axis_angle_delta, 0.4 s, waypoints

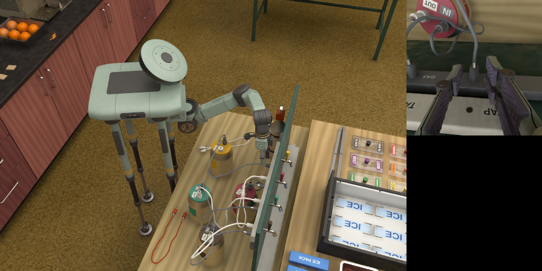R 587 -386 355, 9 -13 -99, 36 93 -9, 34. Base. Camera 313 -1534 1822, 0 67 -75, 100 -4 -4

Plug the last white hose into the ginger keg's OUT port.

position: -1.3 0.5 2.5; rotation: -0.11 -0.03 0.99 20.0
base: -0.1 0.0 0.0
